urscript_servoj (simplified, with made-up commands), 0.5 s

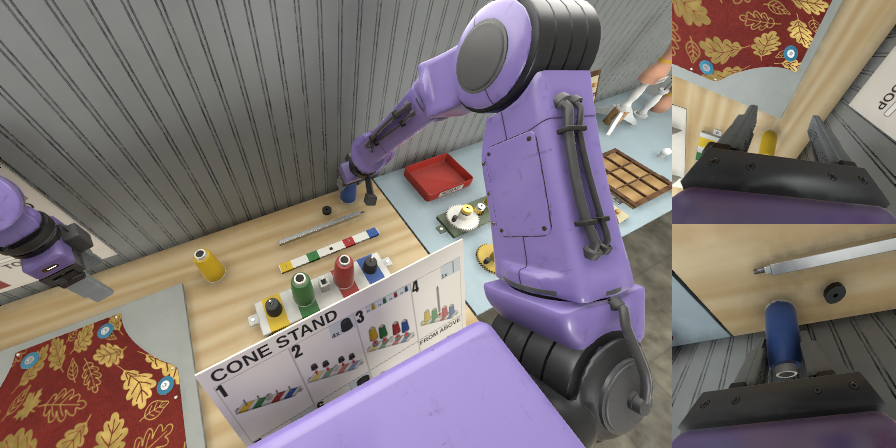R joints 134 11 0 100 -25 -7 17, 604 -300 72, 47 0 -88, 0 100 0, 44. L joints 136 49 39 104 -40 -85 -13, 500 277 172, 0 0 -100, 97 25 0, 72. Torso joints 709. Base. Head -25 54. Camera 117 -31 635, 53 -25 -81, -42 -91 0
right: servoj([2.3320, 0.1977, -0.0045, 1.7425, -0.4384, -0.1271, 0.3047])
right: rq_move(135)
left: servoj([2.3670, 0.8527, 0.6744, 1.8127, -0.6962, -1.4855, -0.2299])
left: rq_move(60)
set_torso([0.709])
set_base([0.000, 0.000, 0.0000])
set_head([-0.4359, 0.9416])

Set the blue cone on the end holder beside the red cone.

right: servoj([2.5423, 0.4518, 0.0473, 1.9402, -0.6058, -0.2244, 0.0477])
right: rq_move(162)
left: servoj([2.3659, 0.8529, 0.6745, 1.8113, -0.6962, -1.4852, -0.2313])
set_base([0.000, 0.000, -0.0001])
